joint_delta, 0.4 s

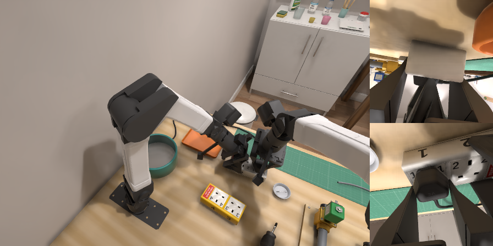R joints 45 28 85 50 99 36, 368 1 850, 31 8 -95, -13 99 4, 49. L joints 25 7 132 6 51 -41, 351 67 824, 14 -77 -63, 98 18 0, 60. Camera -90 40 1447, 60 35 -72, 50 -87 0

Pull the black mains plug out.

R494499499500480496490 L502497499512507497490
